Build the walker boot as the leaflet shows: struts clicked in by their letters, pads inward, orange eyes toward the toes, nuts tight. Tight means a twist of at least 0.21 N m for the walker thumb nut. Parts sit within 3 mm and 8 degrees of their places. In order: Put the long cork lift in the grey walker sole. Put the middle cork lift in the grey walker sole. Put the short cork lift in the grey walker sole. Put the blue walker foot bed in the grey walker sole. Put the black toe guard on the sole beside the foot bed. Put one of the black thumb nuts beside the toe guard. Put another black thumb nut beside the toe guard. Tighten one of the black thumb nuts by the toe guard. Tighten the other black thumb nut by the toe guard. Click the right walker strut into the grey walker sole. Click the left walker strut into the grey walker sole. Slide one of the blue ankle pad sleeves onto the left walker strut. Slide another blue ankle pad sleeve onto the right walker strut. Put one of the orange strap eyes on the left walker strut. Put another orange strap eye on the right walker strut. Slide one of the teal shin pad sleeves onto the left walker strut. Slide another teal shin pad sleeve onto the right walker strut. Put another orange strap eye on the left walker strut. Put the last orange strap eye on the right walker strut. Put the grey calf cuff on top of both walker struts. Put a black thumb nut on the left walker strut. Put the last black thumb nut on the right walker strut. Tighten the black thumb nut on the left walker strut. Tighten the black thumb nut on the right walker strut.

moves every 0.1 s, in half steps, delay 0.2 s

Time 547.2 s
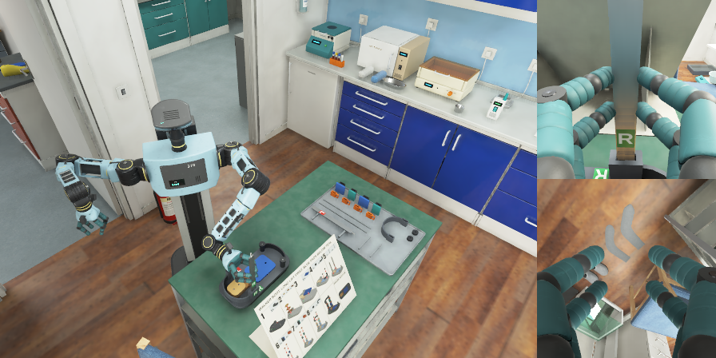C542 R315785487500600500600500503037t519473632i519527631m481527631r481473631e273749548 L482786433576500434434501424015t519515630i519484631m481484631r481515631e484743515

L500520504
L500522504
L502524502
L504526500
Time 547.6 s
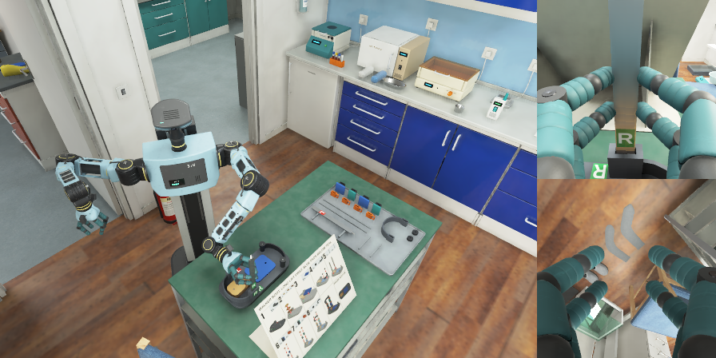C542 R315785487500600500600500503037t519473632i519527631m481527631r481473631e273748548 L481788433576499434434500424015t519515630i519484631m481484631r481515631e483745514

Lt499477488i500535478m500535478
hold
L502518502
L502512502
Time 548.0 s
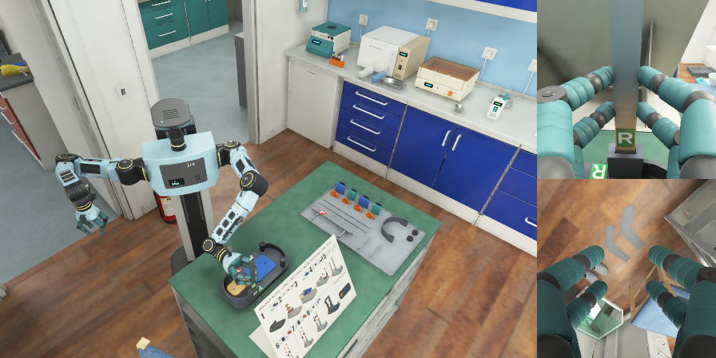C542 R315785487500600500600500503037t519473632i519527631m481527631r481473631e273748548 L481789433575498434434500425015t519515630i519484631m481484631r481515631e483746514

L502502502
L502496502
L502490502
L502486502
hold
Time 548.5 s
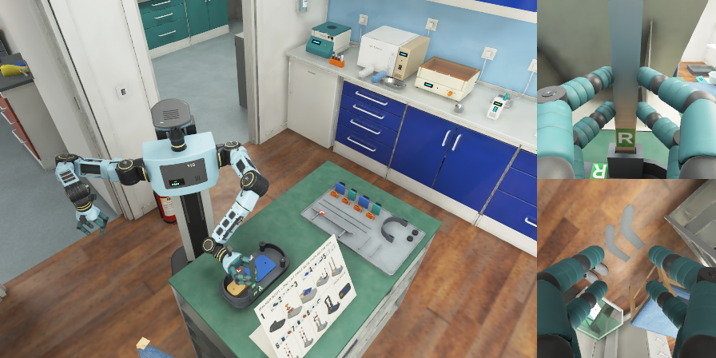C542 R315785487500600500600500503037t519473632i519527631m481527631r481473631e273749548 L481789433575499434434501425015t519515630i519483631m481484631r481515631e483745514

hold
L500490504
hold
hold
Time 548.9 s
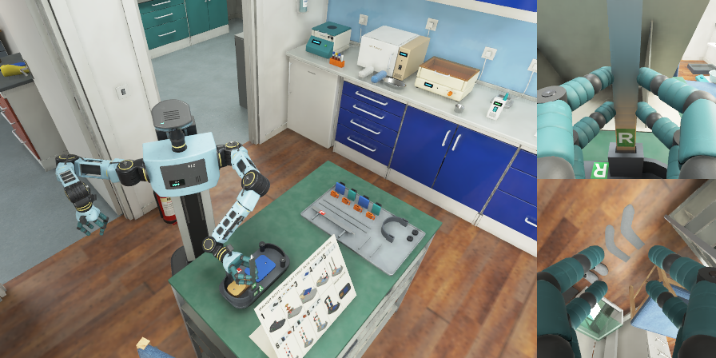C542 R315785487500600500600500503037t519473632i519527631m481527631r481473631e273749548 L482788433576500434434501424015t518515630i519483631m481484631r481515631e483744515

hold
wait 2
L502500502
L502504502t500483492i500528485m500528485r500472485
Lt500494498i500510496m500510496r500490496
